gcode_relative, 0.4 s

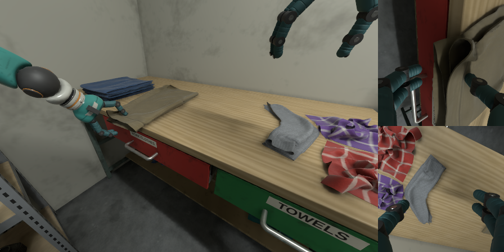R 559 33 1060, 16 7 -98, -43 91 0, 99, tips 0 -59 145, 12 58 147, -12 57 147. L 401 541 809, 64 1 -77, 77 0 64, 66, tips 0 45 145, 12 -38 147, -12 -37 147. Base. Head 35 30. Camera 182 52 1060, 71 50 -50, 57 -82 0

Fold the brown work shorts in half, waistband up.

T1 G91 G1 X0.0 Y0.0 Z0.0 A0.0 B0.0 C0.0 S99.4
T2 G91 G1 X1.8 Y-0.2 Z4.1 A0.0 B0.0 C0.0 S57.4
T2 M100 (index) 0.0 5.3 0.1
T2 M100 (middle) 0.0 5.2 0.1
